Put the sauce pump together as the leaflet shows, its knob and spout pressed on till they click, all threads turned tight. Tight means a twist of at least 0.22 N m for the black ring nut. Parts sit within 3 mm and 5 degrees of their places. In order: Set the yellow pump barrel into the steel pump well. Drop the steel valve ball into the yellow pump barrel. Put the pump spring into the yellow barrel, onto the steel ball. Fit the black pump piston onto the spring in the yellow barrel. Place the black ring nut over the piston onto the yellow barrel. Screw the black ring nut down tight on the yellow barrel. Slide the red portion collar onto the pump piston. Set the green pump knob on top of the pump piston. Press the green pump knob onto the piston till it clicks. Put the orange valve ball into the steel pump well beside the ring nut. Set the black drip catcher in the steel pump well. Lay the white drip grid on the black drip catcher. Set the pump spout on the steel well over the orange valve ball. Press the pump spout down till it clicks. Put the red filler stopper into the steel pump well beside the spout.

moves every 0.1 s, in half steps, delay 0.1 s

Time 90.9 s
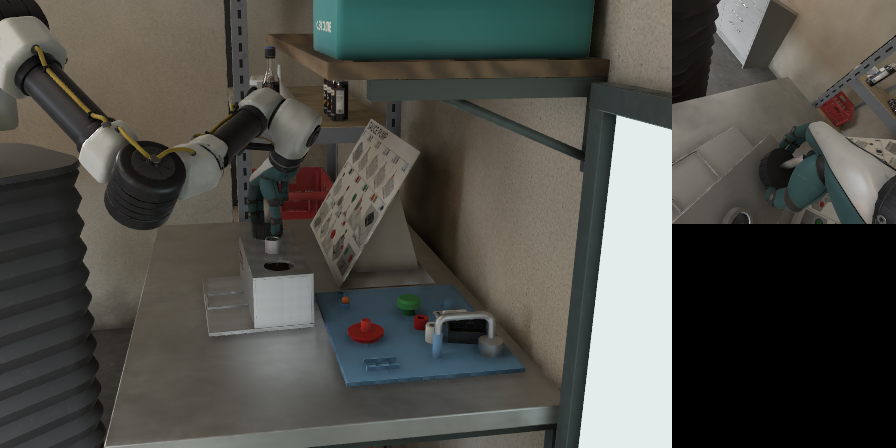C517 R469598570500600500437500577055t515511624i524582625m506582625r490540566l478539559e435563498

R498496500500498500500t499500500i500495500m500495500
R500496498500556500500t499500500i500495500m500495500
R497498497498590500500i500499500m500495500
R498498498498598498500t501504500i500499500m500499500
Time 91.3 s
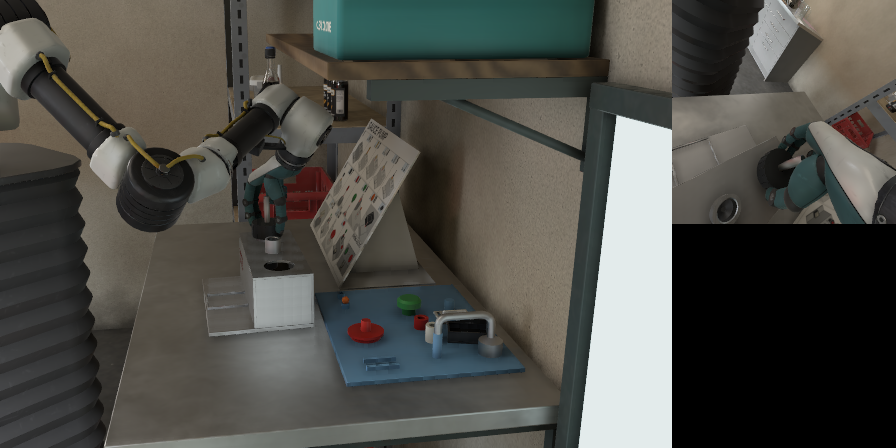C517 R468598570500600499451500587053t515510624i524578625m506577626r490540566l478539559e434559489

R500498500500594498500t501511500i499495500m500496499r500500498l501500499
R500498500502590498500t502517498i499492499m500492498r500500497l501500497
R498498502502586500500t502518498i499490499m500490498
R498498502502586500500i499489498m500488497r500500497
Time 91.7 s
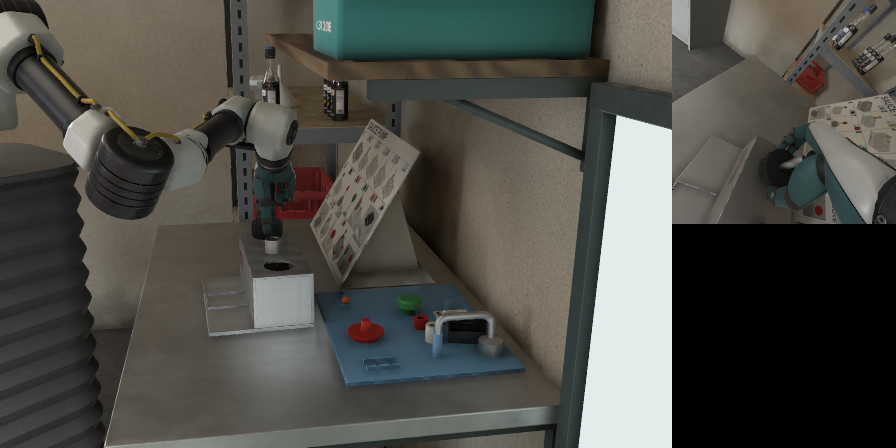C517 R468598570500600499504501600050t515513624i524578626m506579626r490540564l479539557e431551475

R498496502502586498500r500500497l501500498
R498496502500586498500l501501498
R498496502500586498500r500500497l500501498
R498496502500584498500l500500498
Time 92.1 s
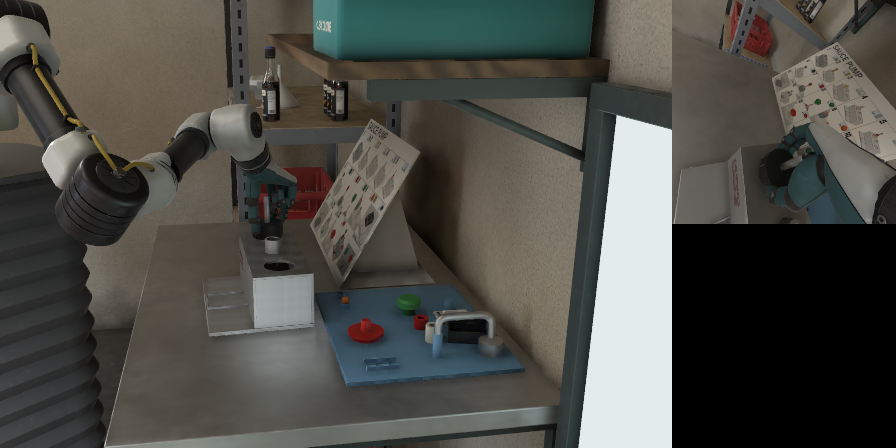C517 R469598570500600500559500581050t515513624i524578625m506578626r490540561l479540555e416571484

R498496500500584498500t502518497r500501497l500500498
R498496500500588498500
R496496501498596498500
R496496501498606500500t502518498r500501498l500501499
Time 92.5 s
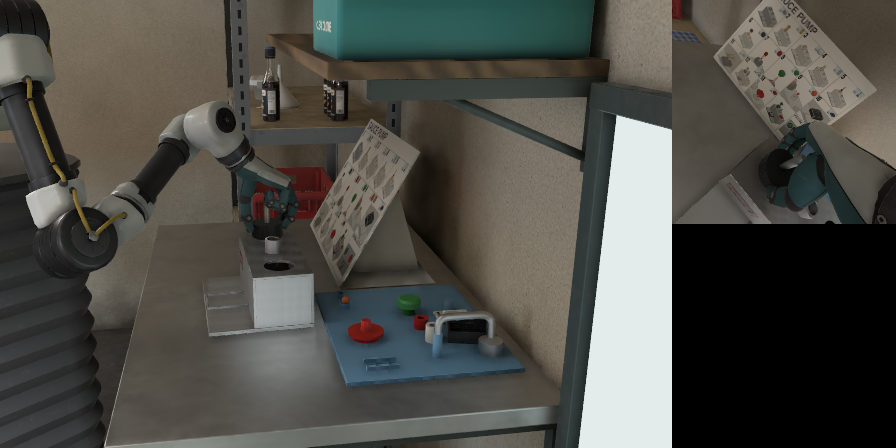C517 R469598570500600500594500534050t515513624i524578625m506578625r490541558l479540553e397589514

R494496501498612500500
R494496501500602498500
R495494503500564498500t502517498r499501499l500501499
hold
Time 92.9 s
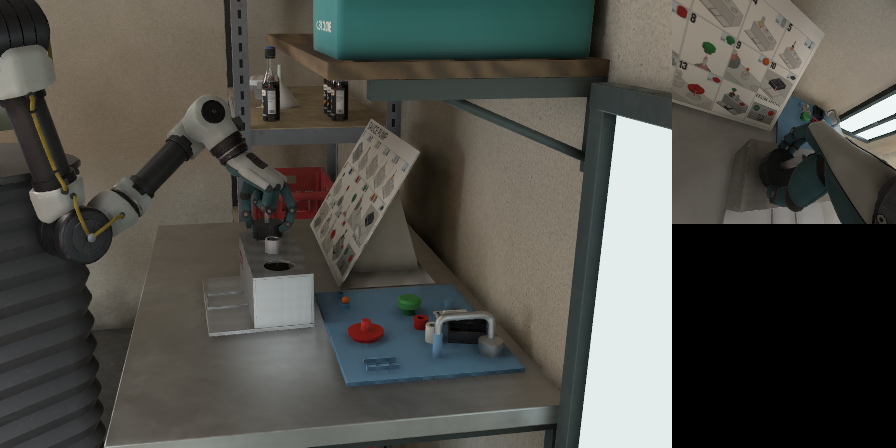C517 R469598570500600500593500463050t514514624i524578625m506579626r490542556l478541552e391590536

R494494501
hold
Rt503514498m500489497r500501500
R495496503500504500500t501506500i499495500m500495499
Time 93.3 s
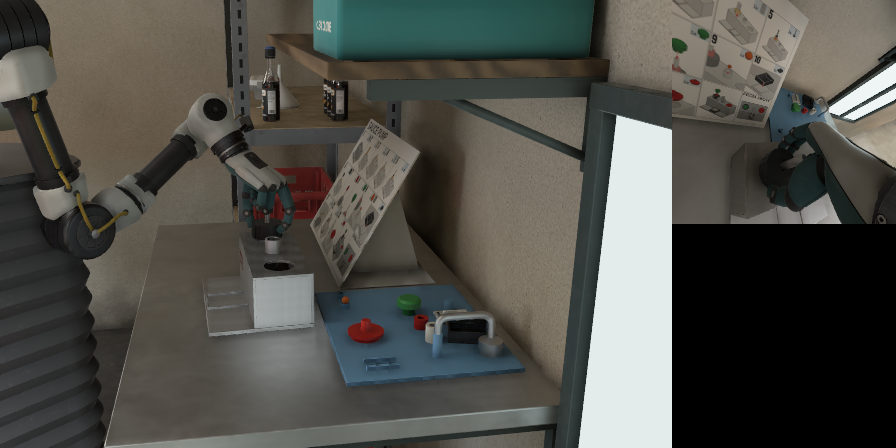C517 R469598570500600500592500461050t515514624i525579625m506579626r490542556l478542551e391590537

R494496501500506500500t500499500i500501500m500501500r500499500
R494496501500506500500t500497500i500502500m500502500r500499500
R496496501t500495500i500504500m500504500
R498496500500472500500t500494500i500505500m500505500r500499502l500499501
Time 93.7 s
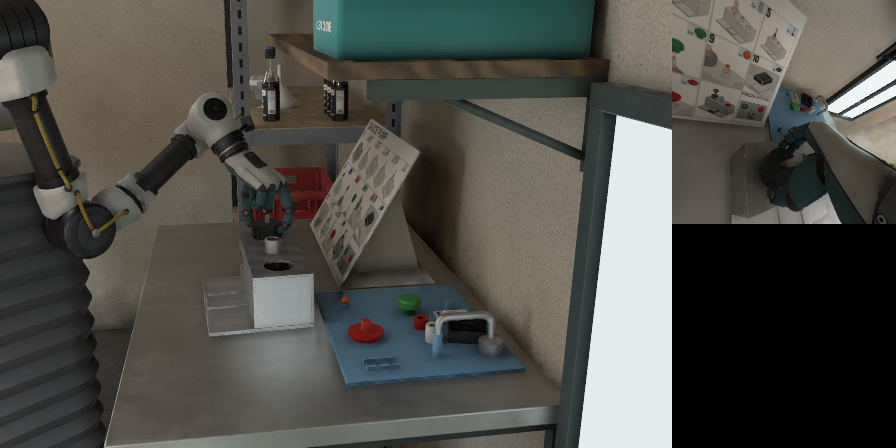C517 R468598570500600500591500459056t514511624i525582626m506583626r490542556l478542551e391589538

R500496500500428498500i499505500m500505500r500499506l501498505
R500496498500398498500t501498500i499503500m500503500r500499506l500499504
R499496496500394498500i499500500m500500499l500499503
R498496498500398500500r500500502l500500502
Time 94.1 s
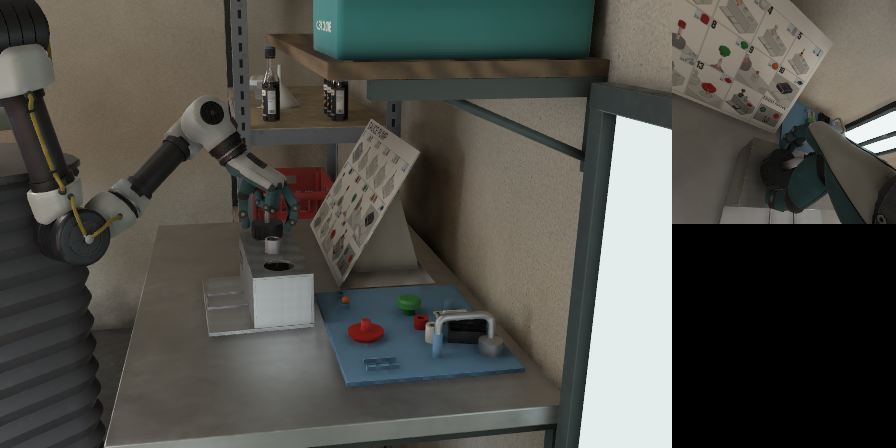C517 R469598570500600500600500508065t515507624i524587626m506587626r490541562l478540555e395590518

R497496503500408500500r500500502
R497496503500414500500r500500502
R497496503502418502500r500500502l500500502
R497496503502416502500r500500502
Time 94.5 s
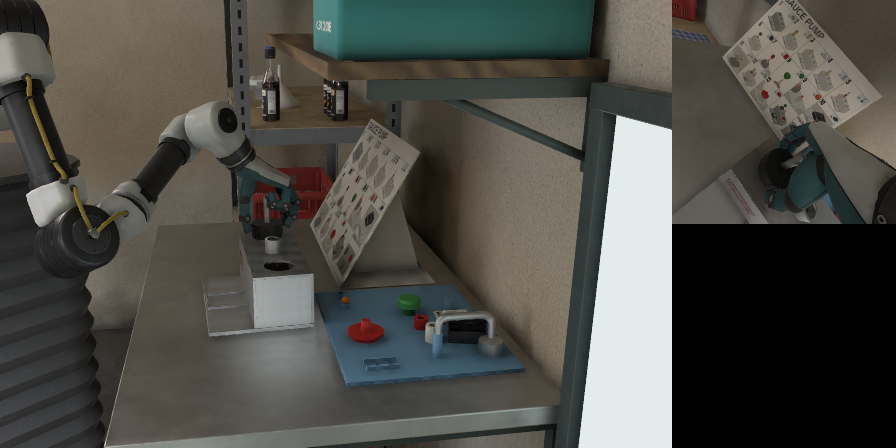C517 R469598570501600499575500566064t515507624i524586626m506586625r490541564l478540557e413575488

R497496503500416502500
R498498502500416502500l501500501
R501498504500418502500r500500501
R503498503500416500500
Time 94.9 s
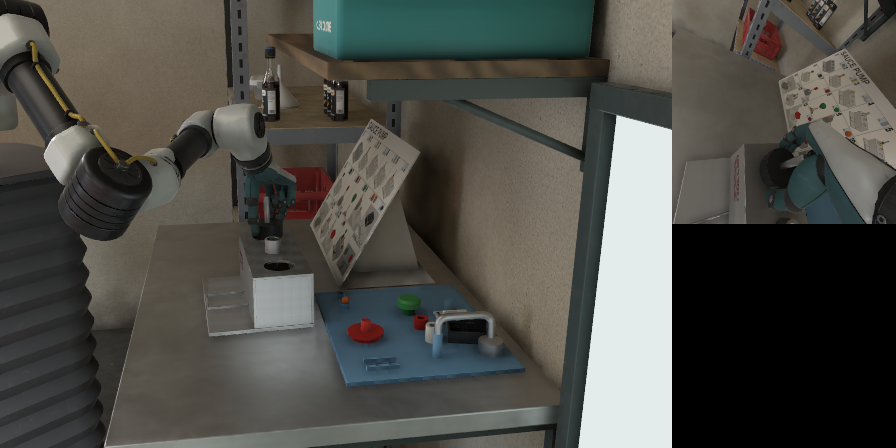C517 R468598570500600499518501598064t515507624i524586626m506586625r490541566l479540559e429553475

R503496503502414500500l500499501
R501496504502412502500t500501500m500499501
R498496502500406502500t500505500i500496500m500495501
R497496503500396502500m500495500
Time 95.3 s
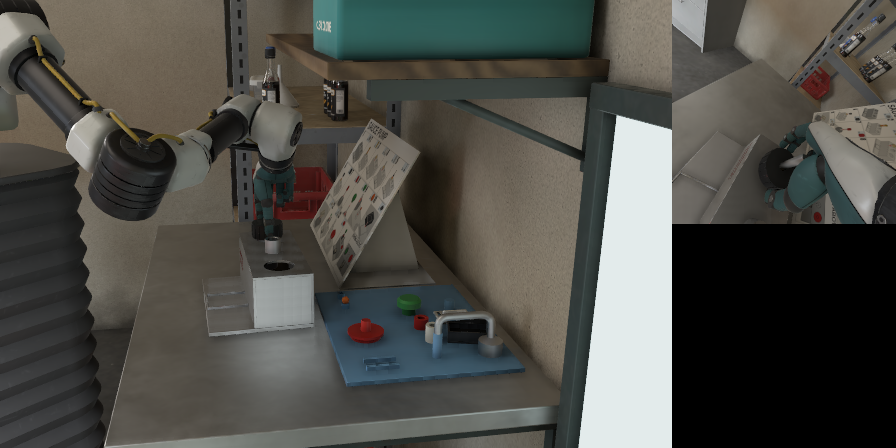C517 R469598570500600499459501591062t515508624i524585626m506585626r490540566l478539559e434558486

R497494505500410502500t500505500i500496500m500495500
R497496505500448500500t500504500i500495500m500495500
R498498500500504498500t499500500m500495500
R498498498498560498500t499500500i500495500m500495500
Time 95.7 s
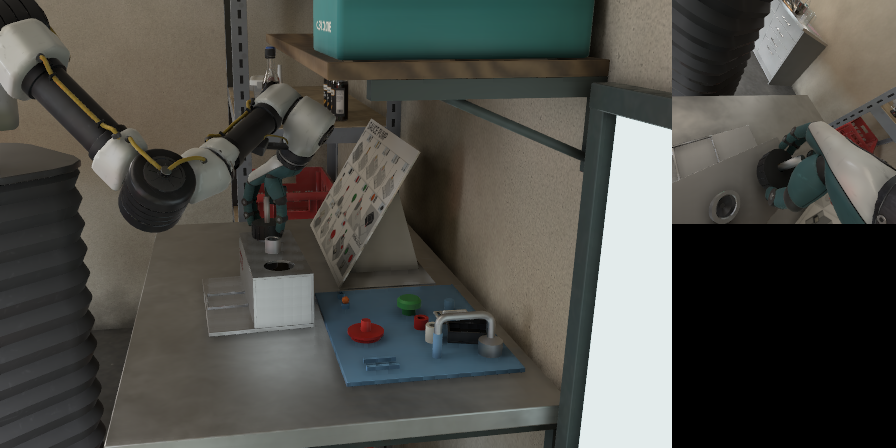C517 R469597570500600500426500567054t516511624i524580626m506579626r490540566l478539560e435564499

R497498497498594500500i500495500m500495500
R497498497500600500500t501504500i500498500m500498500
R500498498502598498500t502514499i499495499m500494498r500500498l501501498
R500498500502592498500t502521497i499491498m500489496r500500497
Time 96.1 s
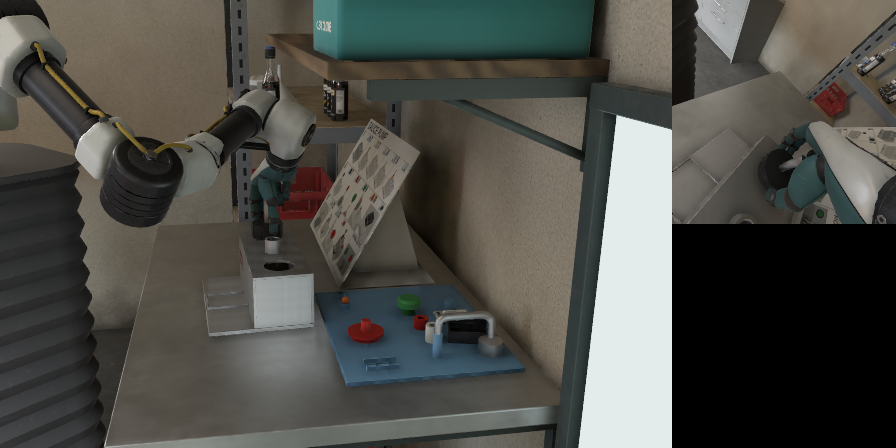C517 R468598570500600499477501597052t514511624i524578626m506579626r490540566l478539559e433553479

R498498502502588500500t501521497i499488498m500486496l501501497
R498496502502586500500r500500497
R497496503500586498500r500500497l501500498
R497496503500586498500l500500498
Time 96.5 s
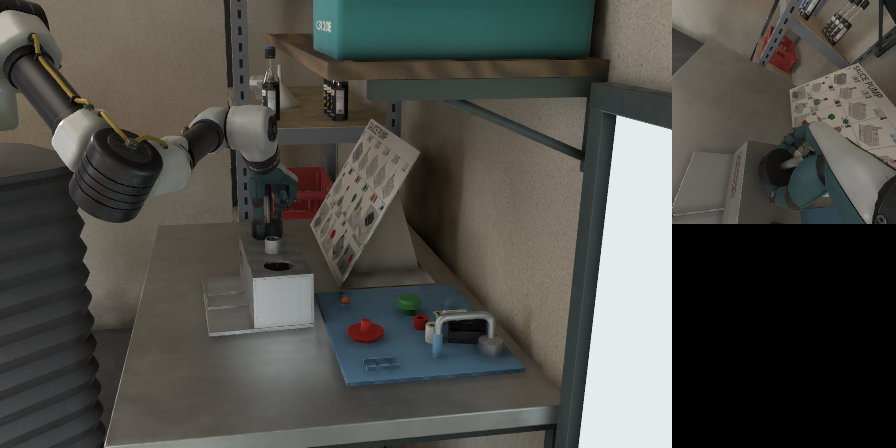C517 R469598570499600500537500593050t515514624i524578625m507579625r490541563l479540556e424560477

R498496502500586498500r500500497l500500498
R498496502500586498500
R498496502500576498500r500501497l500501498
R496496501500546498500
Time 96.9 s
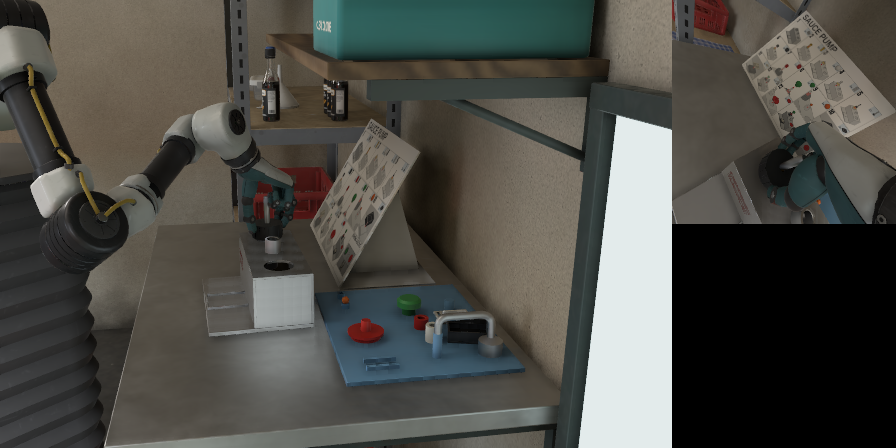C517 R469598570500600500582500557049t514513624i524577625m507579626r490540560l479540554e405584499

hold
Rt504519497r500501498l500501498
hold
R496496501498502500500
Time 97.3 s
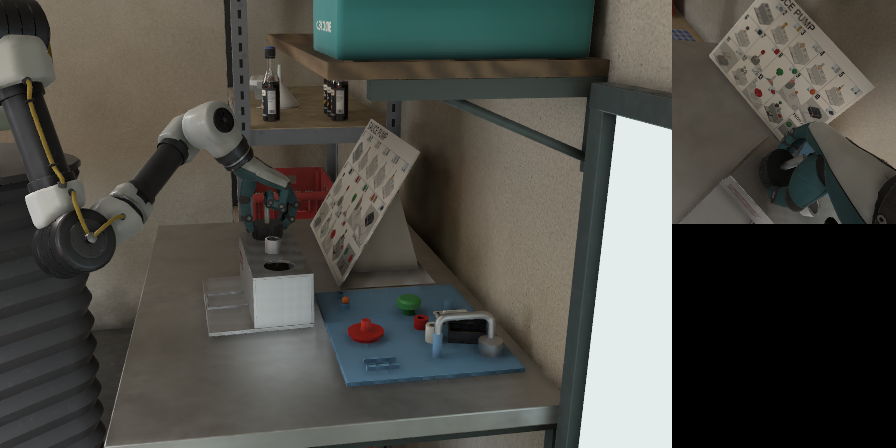C517 R469598570500600500589500546049t514514624i524577625m507579626r490542557l478541552e402586503

R498496500500528500500r499501499
R498496500500564498500
R495496503500576498500
R493494504498548500500
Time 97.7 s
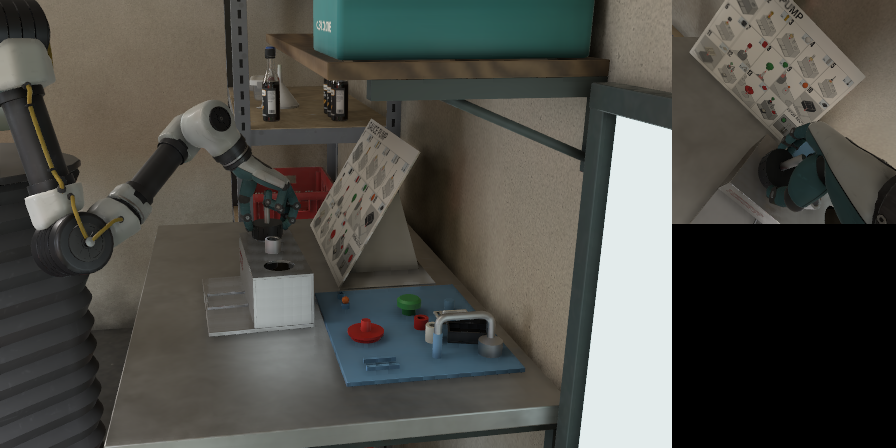C517 R469598570500600500599500514049t514514624i524577625m506579626r490543556l478542551e394590520

hold
hold
R494494501500500498500
hold
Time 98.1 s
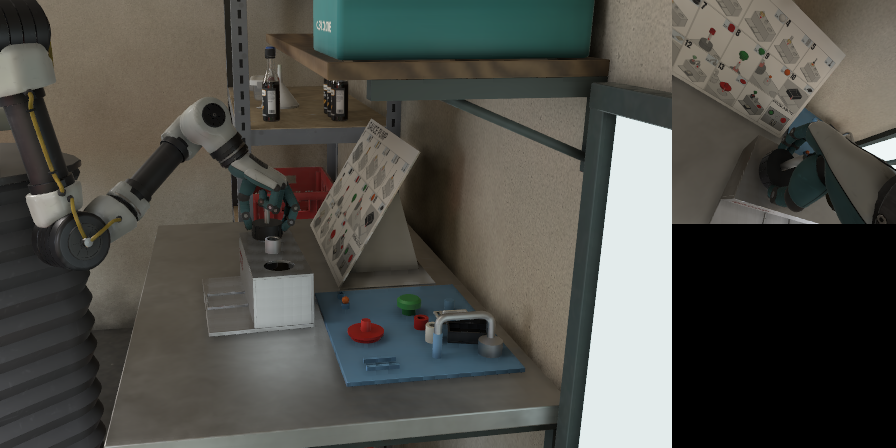C517 R469598570500600500600500506049t514514624i524578625m506579626r489543556l478542551e393591523

hold
R496496501500546500500
R496496501500584500500
R495494503500570498500
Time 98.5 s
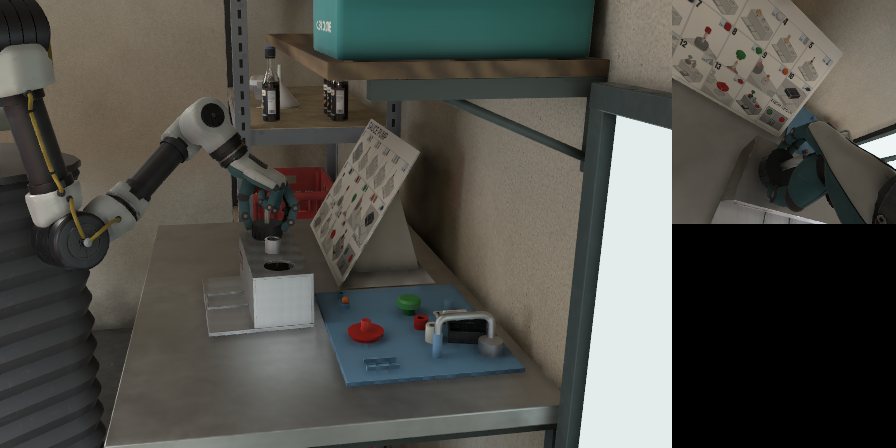C517 R469598570500600500598500479049t515514624i524578626m507579626r489543556l478542551e391590532

hold
R494494501500506500500
Rt504519497
hold
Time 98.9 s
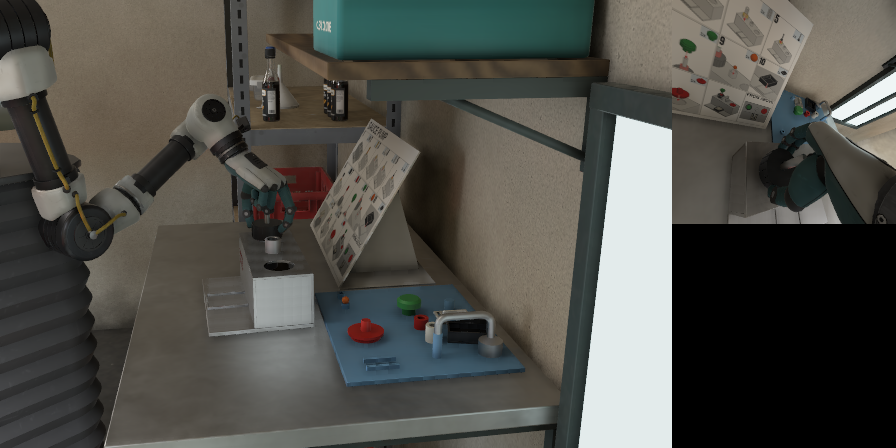C517 R469598570500600500594500466049t515514624i524578626m506579626r489543556l478542551e391590536

R495494503500502500500t502509499i499494499m500493498
R495494503500506500500t499500500i500499500m500500501
R497494503500506500500t499498500i500502500m500502500
R496496501500506500500t500495500i500503500m500503500
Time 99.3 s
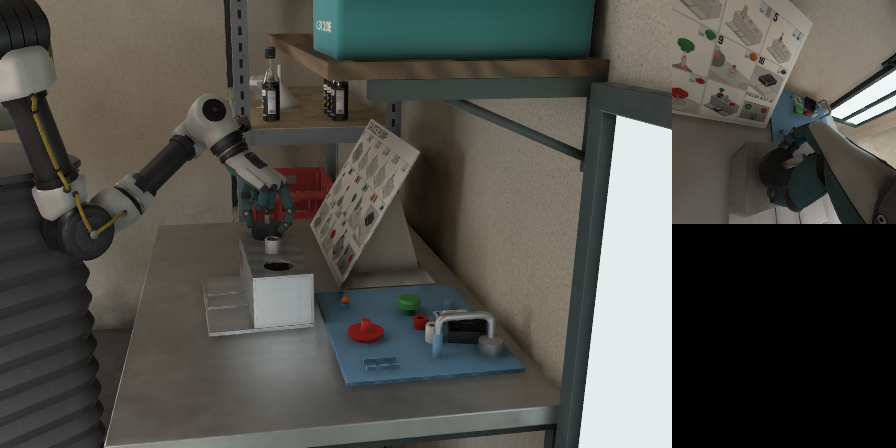C517 R469598570500600500593500464052t514514624i524580626m507581626r489543556l478542551e391590537

R498496500500480500500t500493500i500506500m500505499r500499502l500499501
R498498500500436500500t501495500i499506500m500505499r500499504l500500503
R500496498500404498500m500503499l500499503
R499496496500394498500i499501500m500500499r500499507l501497504
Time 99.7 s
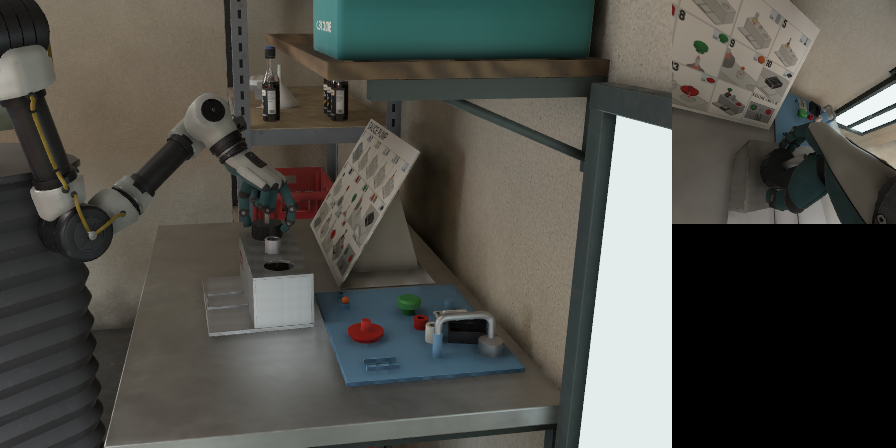C517 R469598570500600500599500489064t514508624i524586626m507587625r490541559l478541553e392591526

R500496498500396500500t500506500i500496500m500495500r500499507l501498506
R498496500500406500500t500506500
R497496503502414500500t500506500m500495500
R495496505502434502500t500499500i500496500m500495500
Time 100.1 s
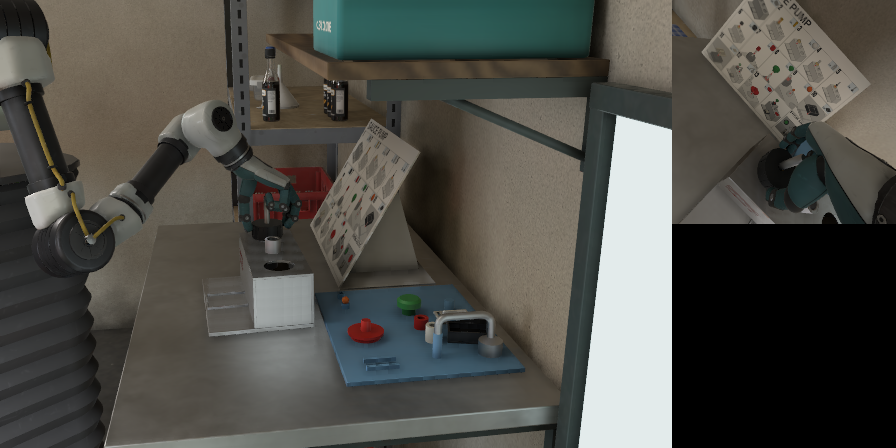C517 R469598569501600499584500555057t515511624i524583626m507583625r490540566l478539559e408581494

R495496505500462502500t500499500i500495500m500495500
R497498505500500502500m500499500
R497498505502542500500i500495500m500501500
R497498503502570500500t500508499i500497499m500496499r500500499
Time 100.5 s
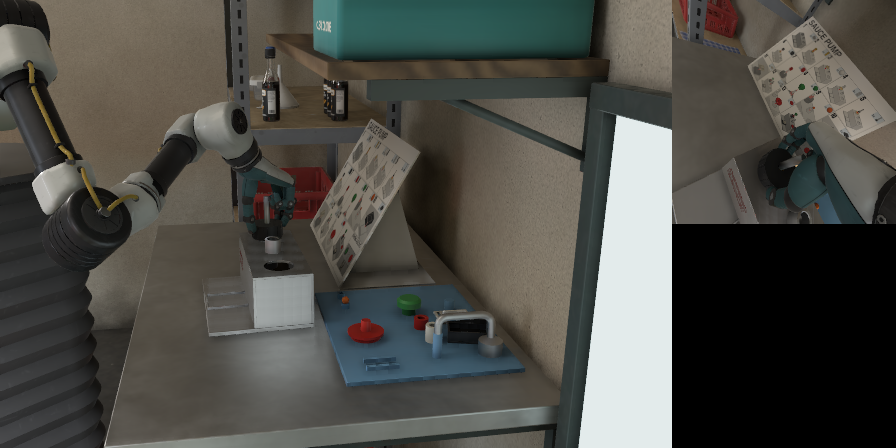C517 R469597570500600499573500568054t515511624i524580626m506580625r490541566l478539559e409579492

R498498502500586500500t501517498i499494499m500492498r500500497l501500497
R498498500498598500500t502523497i499490499m500489498
R496498501498582500500i499490499m499489498r500500497
R496498501498544498500t503521497i499488498m499487497r500500497l501501497
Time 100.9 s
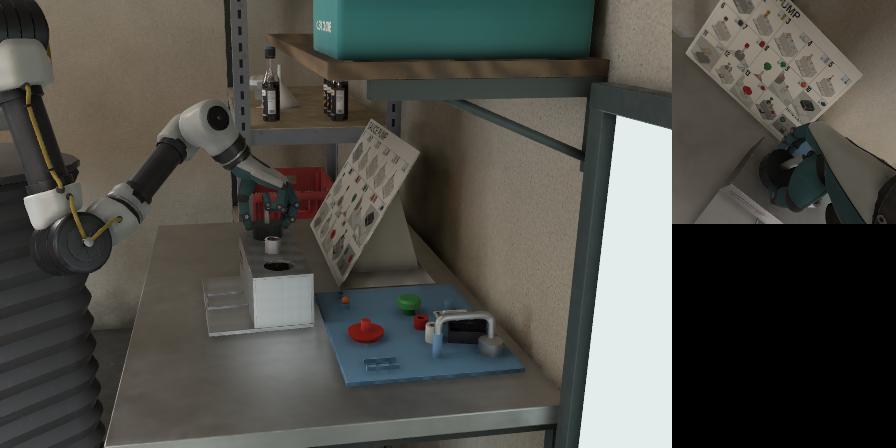C517 R468597570500600501599500515050t513515624i524579625m507581625r490540564l479539557e394590521

Rt505520497m499485497
R498498498498504500500i498488498r500500497
Rr500500497l500500498
hold
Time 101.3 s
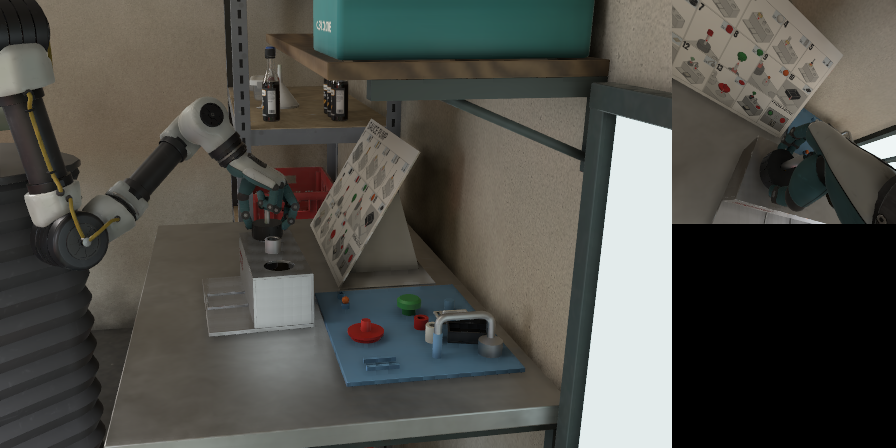C517 R469597570500600500600500504049t513515624i525578625m507580625r490540561l479540554e393591524

R498498498500508500500
R498498498500546500500t506521497r500501497l500501498
R498498498500582500500
R496498499498568500500
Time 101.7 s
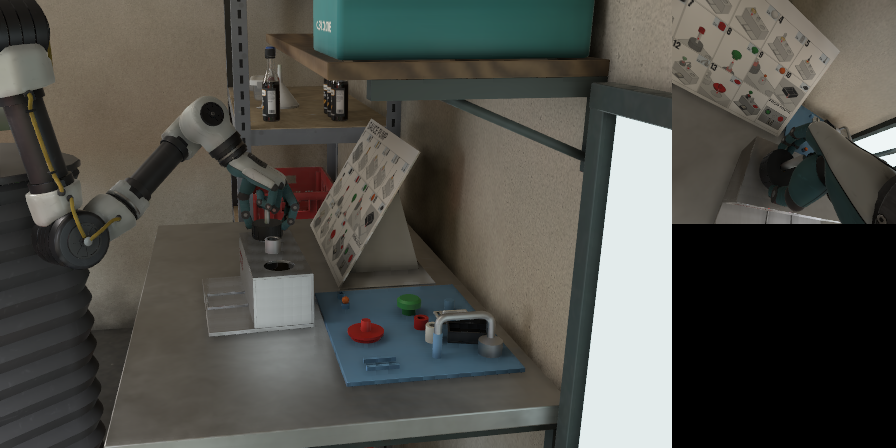C517 R469597571500600501599500485049t513515624i525577625m507580626r490541558l478541552e391590533

R495498497498532498500
Rm499484496r500501499l500501499
hold
hold
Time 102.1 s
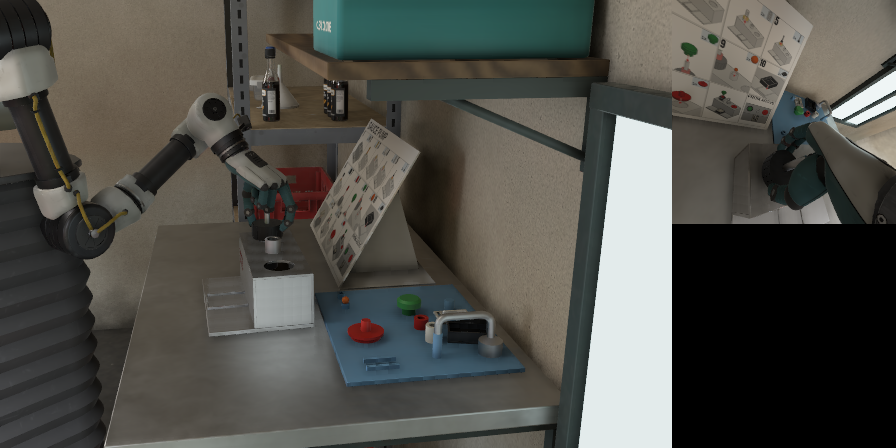C517 R469597571501600501594500465047t515516624i526576625m507581626r490542556l478542551e391590537

R494498493498500500500t502510499i498495500m499492499
R494498493498498500500t499500500i499500500m499500500r500499500l500499501
R494498493498498500500t500498500i500502500m500502500
Rt499496500i500504500m500504500
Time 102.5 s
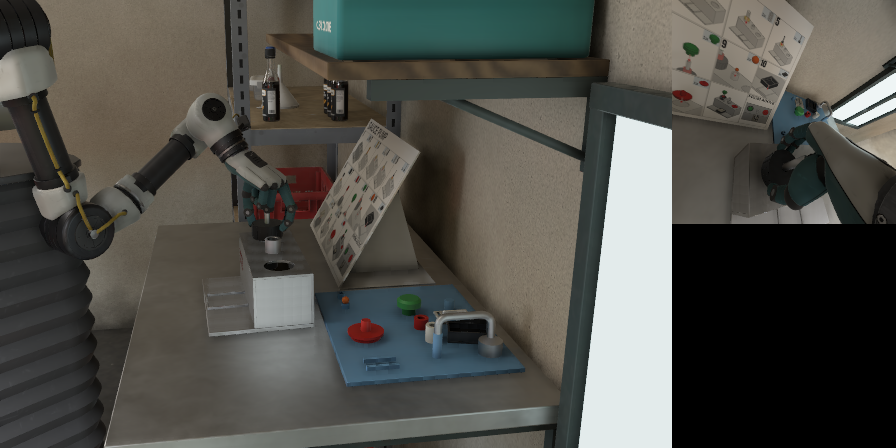C517 R469597571501600500594500467050t515515625i526578626m507582626r490541556l478541551e391590536

Rt499492500i499507500m500507500r500499502l500500501
Ri498507500r500499504l501499504
Rt500495500i498505500m499501500r500499507l501499503
Rt501499500i499501500m499498499l501499505
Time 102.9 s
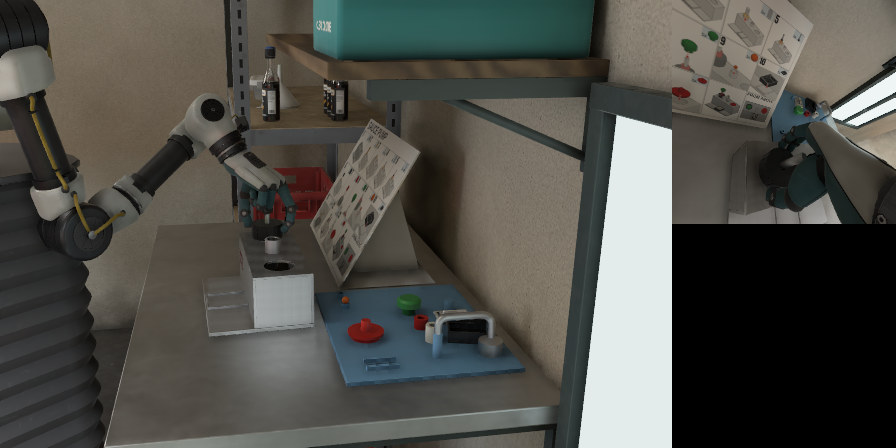C517 R468598570500600500594500467065t514507625i524587626m507589626r490540560l478540554e391590536

R500494500r500500504l500500503
R503478495500498500500r500500502l500500503
R509462486500492500500t500505500i500495500m500494500r500500503l500499503
R527460465500482500500t500511500i500489500m500488500
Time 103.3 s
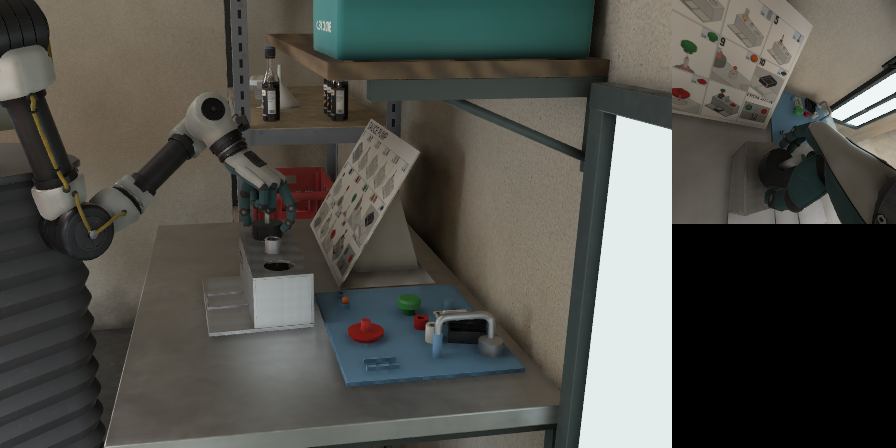C517 R469595569500600500595500468063t515508625i524586626m506586625r490540564l478540557e394589535

R546470447500472500500i500489500
R557480441500468500500t500501500i499499500m500499500
R558488445500470500500t500508499i499496499m500496499r500501498l501500499
R561496452500470500500t500500499i500498500m500499500r500501500l501500500
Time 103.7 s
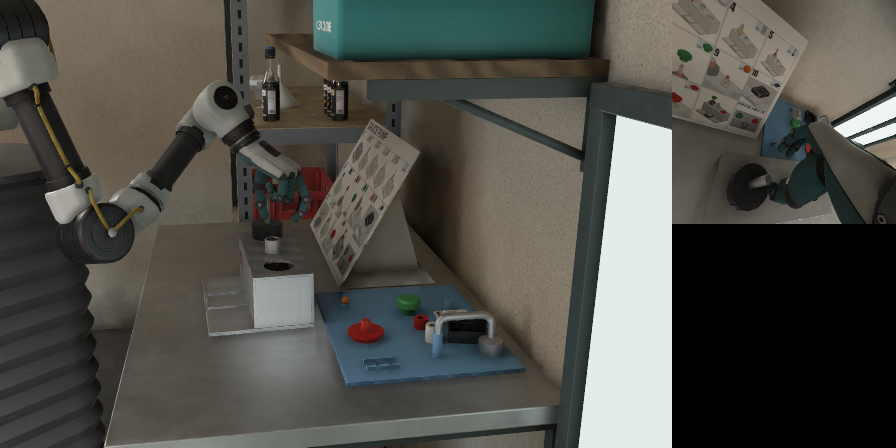C517 R479590559500600500599500486046t515516625i524577626m506577625r490540566l478539559e412583508

R569504459500470500500t500509499i500492499m500493499r500501498l500500499
R581510466500470500500t500501500i500499500m501500500r500500501l500500501
R593518474502474500500t500510499i500496499m500496499r500500499l500500499
R601526482502476500500t500498501i500502501m500501501r500500501l500500501
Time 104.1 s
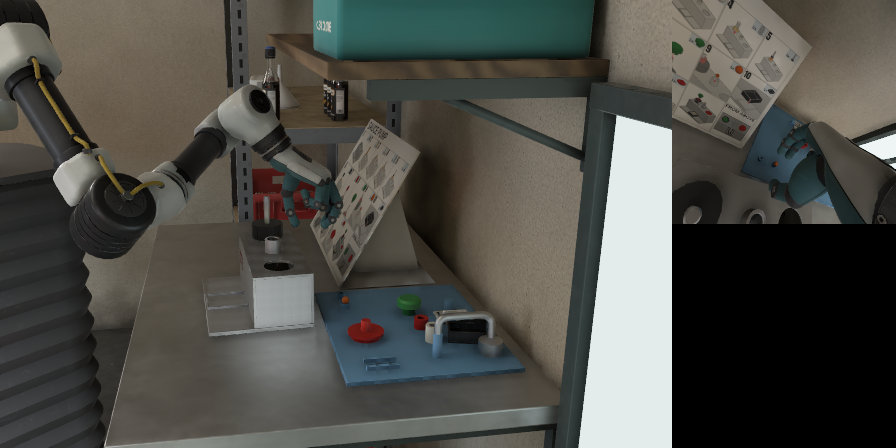C517 R497593550500600499600500509035t515522624i524572625m507573625r490540565l479539559e427564484

R603534486502478500500m500501501
R601538484502478498500t500495501
R594540470500476498500i500501500m500501500
R586540453500472498500
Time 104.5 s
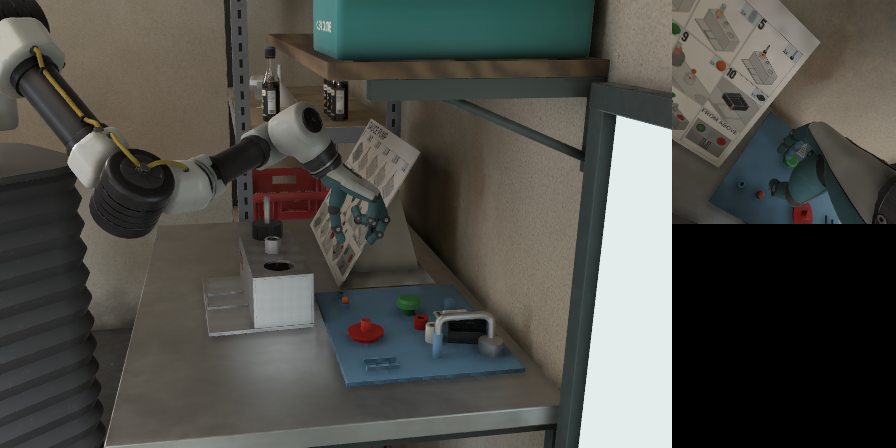C517 R515599548499600500597501522038t515520625i524574626m506574626r490541566l479539560e432561488

R576538435500470498500
R563534421502470498500
R553532413502468498500
R543530415500470498500
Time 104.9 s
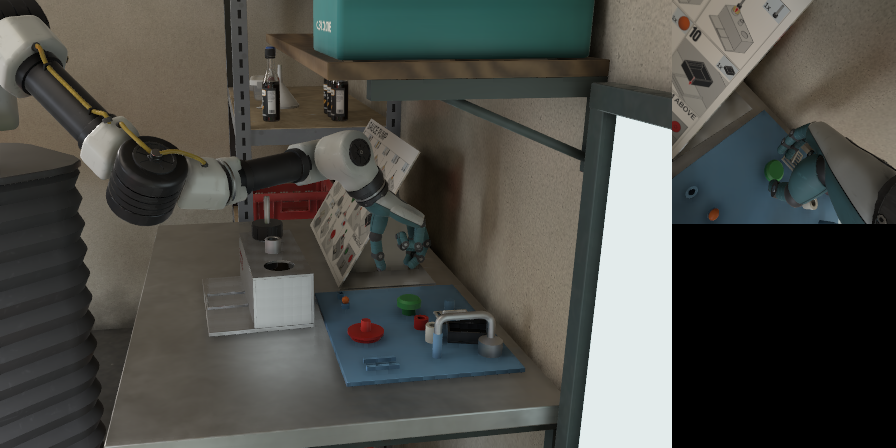C517 R530607534499600500591501542039t515520625i524574626m506574625r490541566l478539560e437554487

R532526430500476498500
R518522451500484498500
R507522474
R499520494500496500500
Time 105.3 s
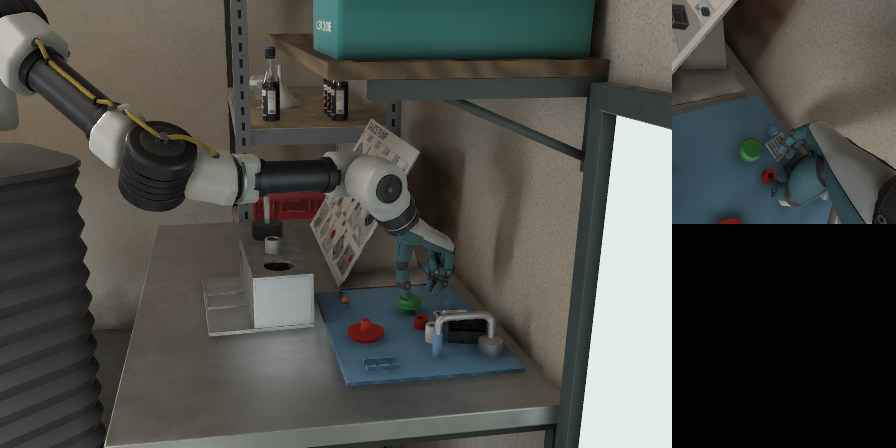C517 R537614520500600500583500556039t515520625i524574626m506574625r490541566l478539560e440552489

R497510503
hold
hold
R496496501
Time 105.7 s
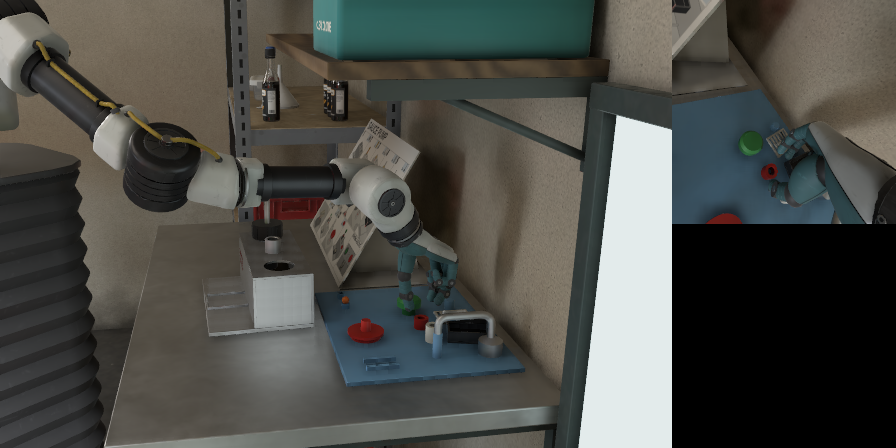C517 R537616520500600500583500556039t515520625i524574626m506574625r490541566l478539560e440553490

hold
R496496499
R495494497
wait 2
R496496501
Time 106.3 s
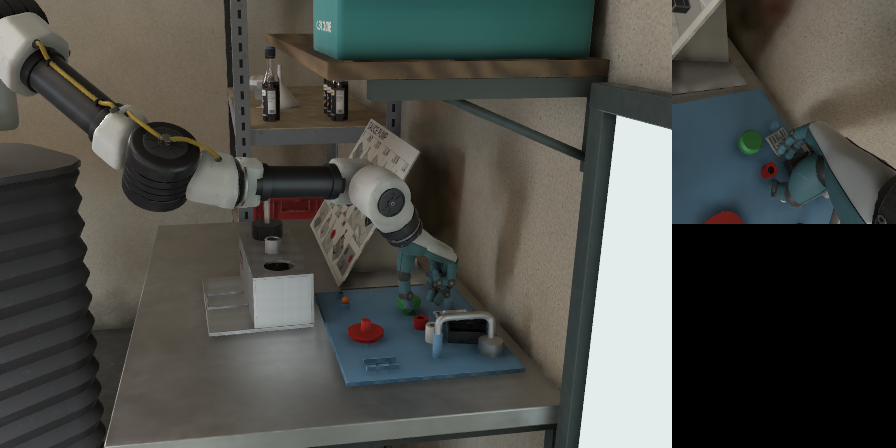C517 R537615520500600500583500556039t515520625i524574626m506574625r490541566l478539560e440553490

hold
R496500501
R496518501
R495534503t500506500i500494500m500495500
R495536503
R496526501t500506500i500494500m500495500
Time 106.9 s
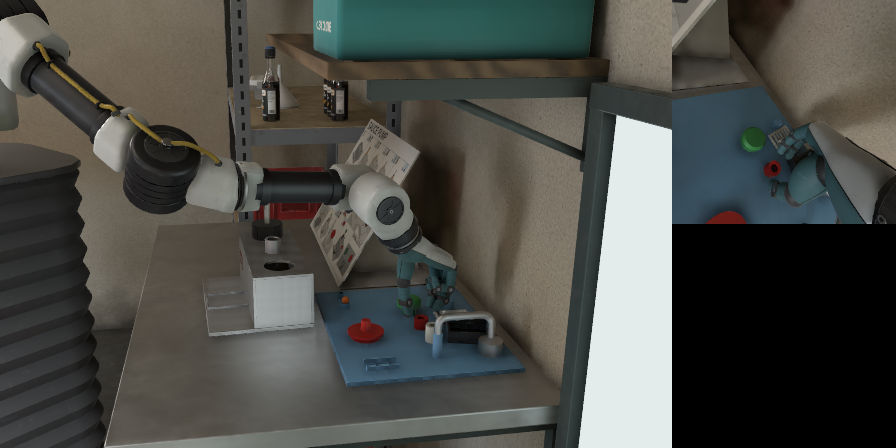C517 R536621520500600500583500556031t515524625i524570626m506570625r490541566l478539560e440555493

R498512500t500505500i500494500m500495500
Rt500505500i500494500m500495500
Rt500505500i500494500m500495500
Rt500505500i500494500m500495500
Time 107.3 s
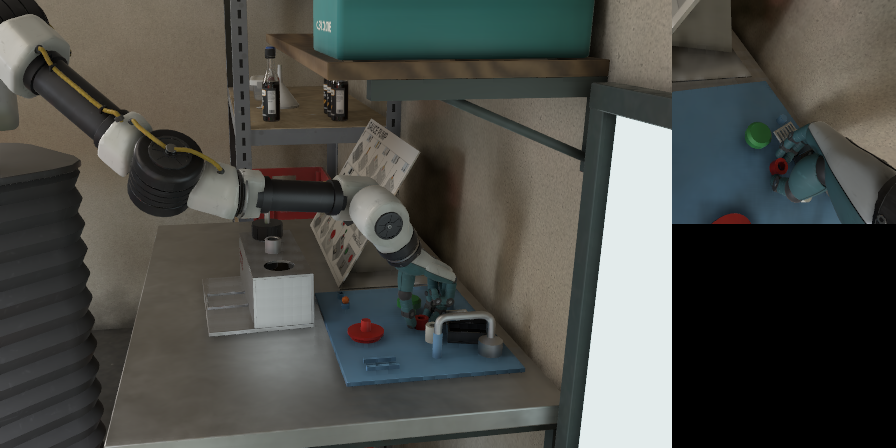C517 R537624520500600500583500556020t515529625i524564626m506565625r490541566l478539560e440556495

Rt500501500i500499500m500495500
Rm500495500
Rt501507498i499496499m500499499
Rt501512497i499493498m500498498r500500498l501501498
